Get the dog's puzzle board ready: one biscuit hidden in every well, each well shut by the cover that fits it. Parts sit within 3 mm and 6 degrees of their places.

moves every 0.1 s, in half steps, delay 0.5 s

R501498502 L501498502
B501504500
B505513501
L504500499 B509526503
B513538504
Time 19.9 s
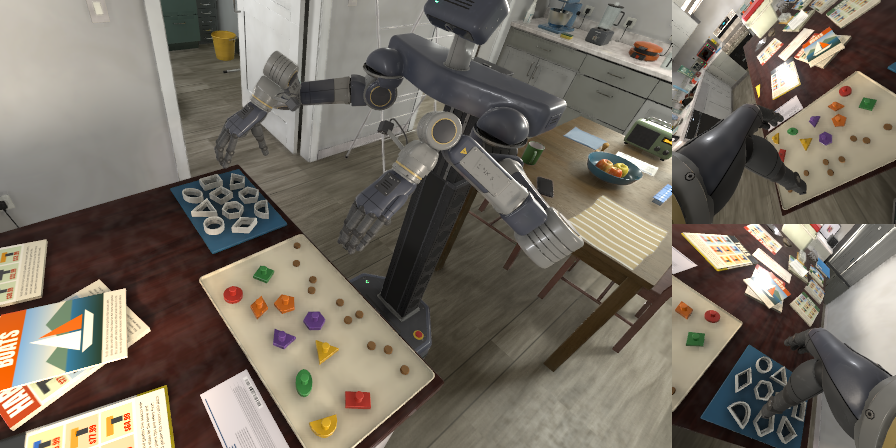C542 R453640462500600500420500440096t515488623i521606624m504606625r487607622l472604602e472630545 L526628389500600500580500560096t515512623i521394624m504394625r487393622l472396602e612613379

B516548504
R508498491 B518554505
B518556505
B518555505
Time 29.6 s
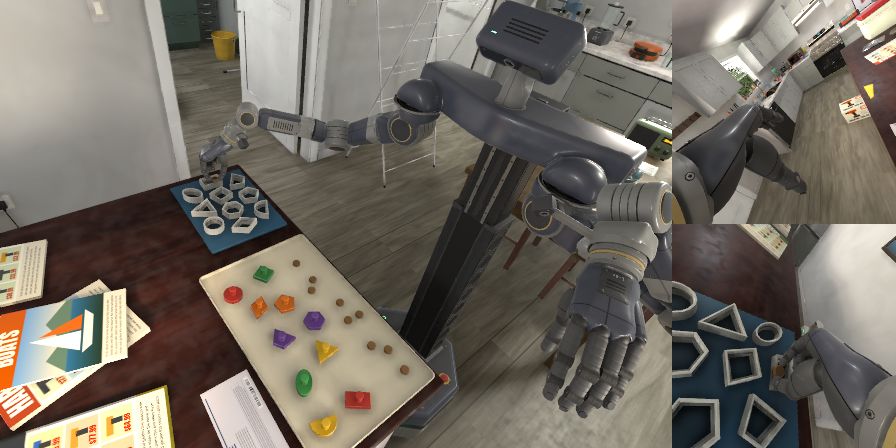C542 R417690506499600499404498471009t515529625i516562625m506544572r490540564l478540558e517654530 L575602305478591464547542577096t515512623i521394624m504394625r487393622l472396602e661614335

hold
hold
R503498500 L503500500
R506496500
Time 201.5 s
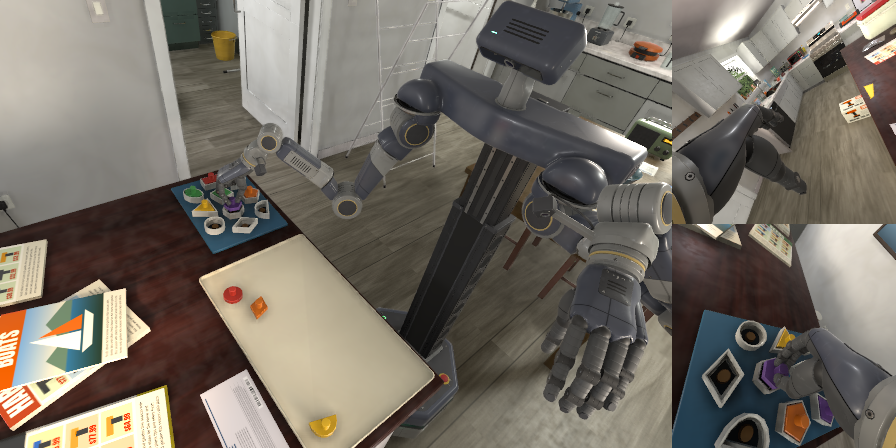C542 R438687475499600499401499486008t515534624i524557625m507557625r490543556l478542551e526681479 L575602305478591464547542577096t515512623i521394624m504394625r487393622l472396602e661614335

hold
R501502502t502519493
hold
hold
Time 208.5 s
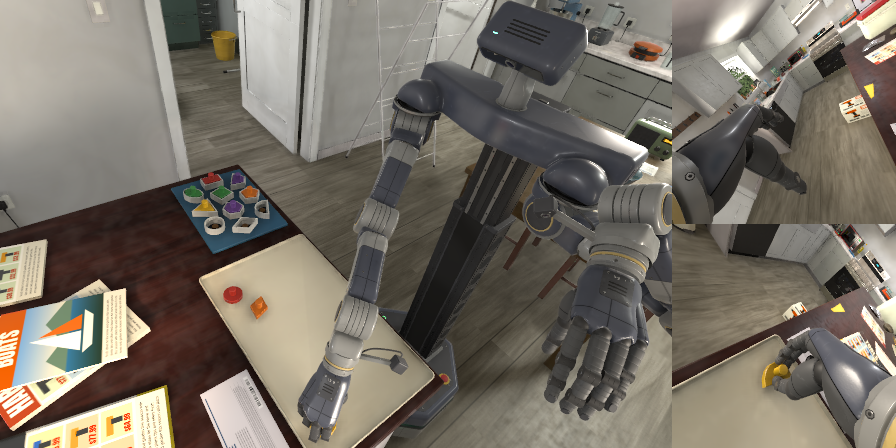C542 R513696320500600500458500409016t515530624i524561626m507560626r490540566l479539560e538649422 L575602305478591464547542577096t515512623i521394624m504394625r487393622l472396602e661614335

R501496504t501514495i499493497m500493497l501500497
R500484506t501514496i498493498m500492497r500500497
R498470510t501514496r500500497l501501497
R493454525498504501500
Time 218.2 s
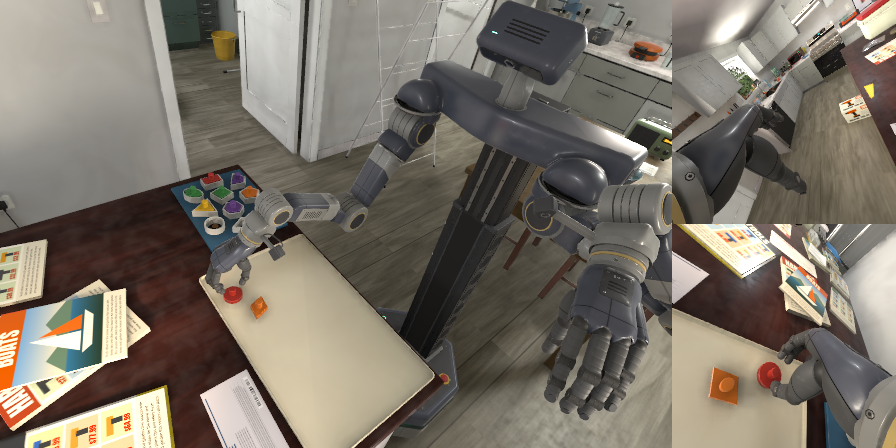C542 R453690397500600500410500456036t515521624i524572625m506572625r490540566l478540559e525675458 L575602305478591464547542577096t515512623i521394624m504394625r487393622l472396602e661614335

R501516502t500503500i500495500m500495500
R501506502t500503500m500495500
Rt500503500i500495500m500495500
Rt500503500i500495500m500495500
Rt500504500i500495500m500495500
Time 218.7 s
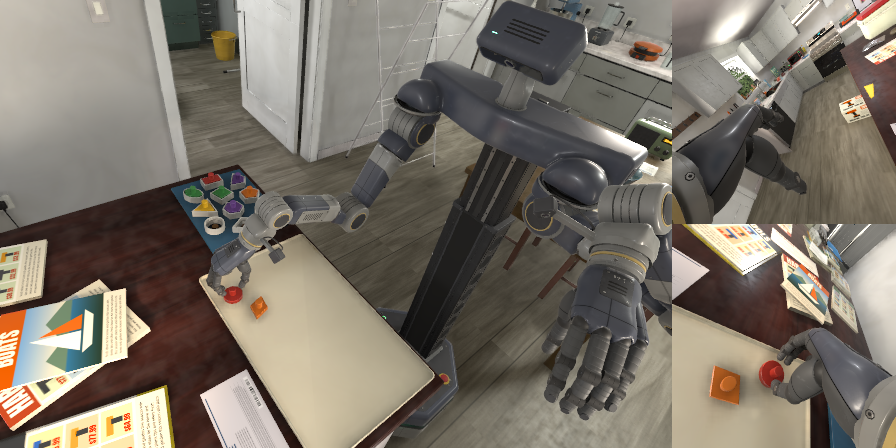C542 R453694397500600500410500456030t515524624i524569625m506569625r490540566l478540559e527676459 L575602305478591464547542577096t515512623i521394624m504394625r487393622l472396602e661614335

Rt500504500i500495500m500495500
Rt500504500i500495500
Rt500504500i500497500m500499500
R500498503t500504499i500498499m500497498
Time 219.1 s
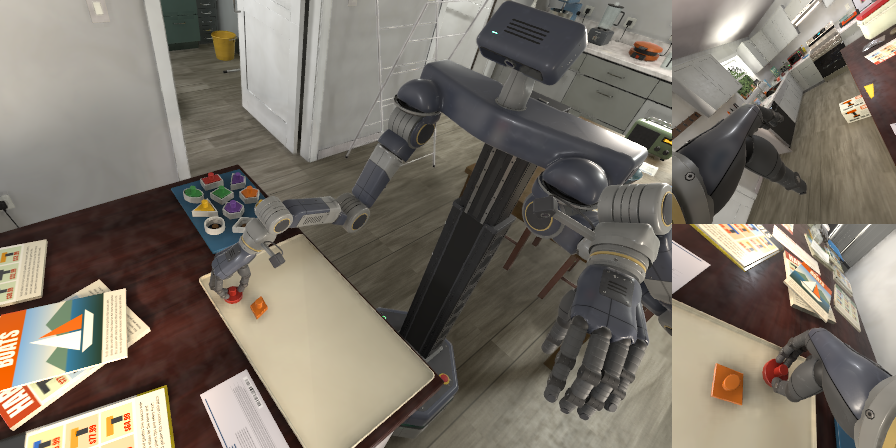C542 R453696397500600500410500456021t515527624i524564625m506563625r490540566l478540559e527677460 L575602305478591464547542577096t515512623i521394624m504394625r487393622l472396602e661614335

R500486506t501512497i499495498m499493497r500500498l501500498
R496472511t502517494i498492497m499490496r500500497
R486458536500504500500m499491496l501500497
R476454564500508500500t501518494i498491497m500490496r500500497
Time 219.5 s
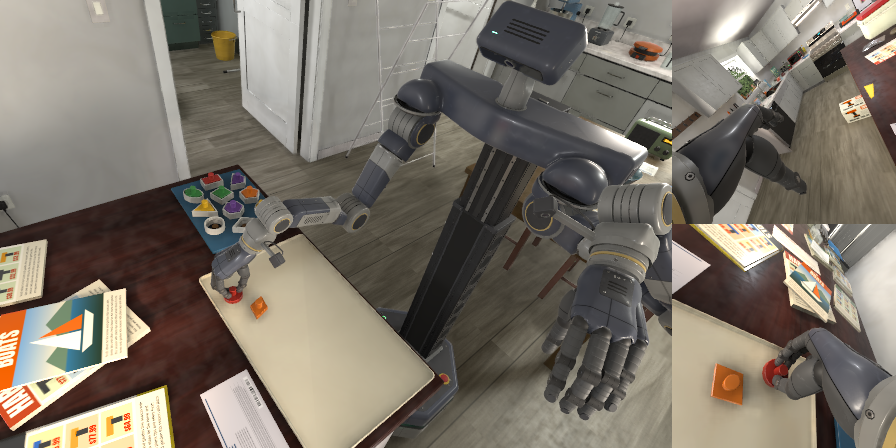C542 R453696397500600500410500456012t515531624i524558626m506558626r490540566l478540559e527677460 L575602305478591464547542577096t515512623i521394624m504394625r487393622l472396602e661614335

R464464590500512500500t500513496i499492497m500492497r500500497l500500498
R456478610499516498500l500500498
R454490620499518498500r500500497l500500498
R452496622500518500500l500501498
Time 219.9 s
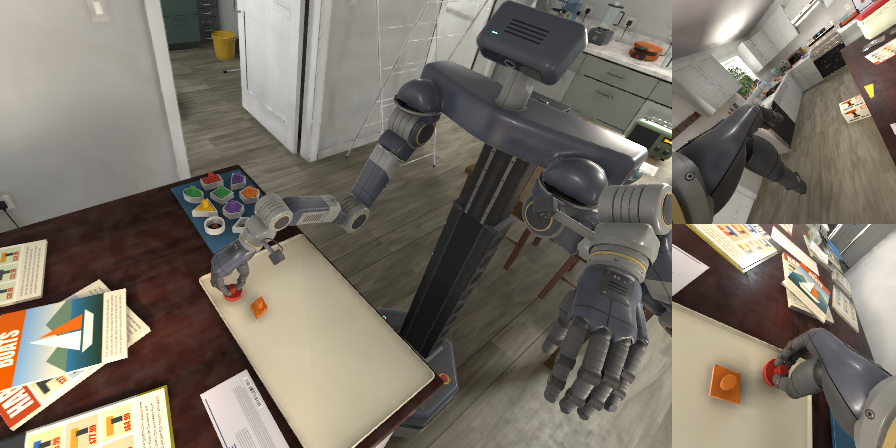C542 R452692399500600500410500456009t516533624i524557625m506557625r490540564l479540557e526676460 L575602305478591464547542577096t515512623i521394624m504394625r487393622l472396602e661614335

R451500620500518500500
R453500616500516500500i498494498m500491496r500501497l500501498
R458500603501514502500
R466502586501510502500t499515495l500501498
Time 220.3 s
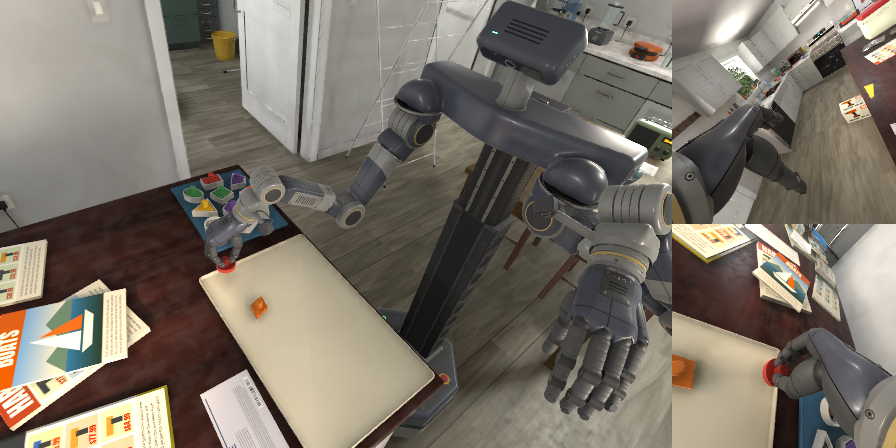C542 R445686416500600500407500465008t516533624i524556625m506557626r490540561l479540555e524676463 L575602305478591464547542577096t515512623i521394624m504394625r487393622l472396602e661614335

R479508558t499516495i498493497m499490495r500501499
R489510533
R496506514t500517494i498492497r500502499
hold
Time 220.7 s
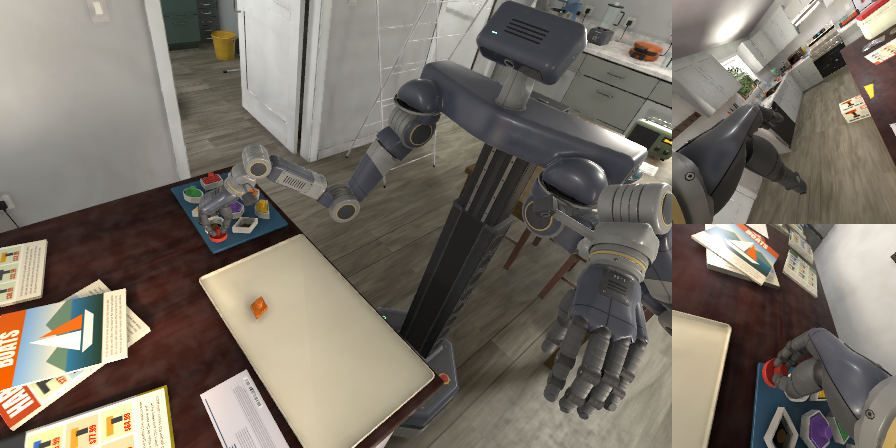C542 R433686445500600499402500479008t516533624i524556625m506557626r490541558l478541552e520676471 L575602305478591464547542577096t515512623i521394624m504394625r487393622l472396602e661614335

R501498502
Rr499501500
hold
hold
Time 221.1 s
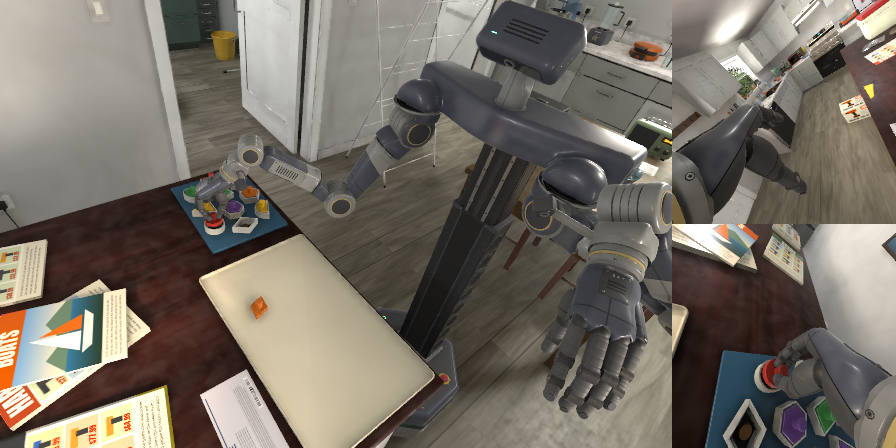C542 R428687456500600500402500481008t516533624i524556625m506557626r490541557l478542551e519676474 L575602305478591464547542577096t515512623i521394624m504394625r487393622l472396602e661614335

hold
R503500500
hold
hold
R501498502
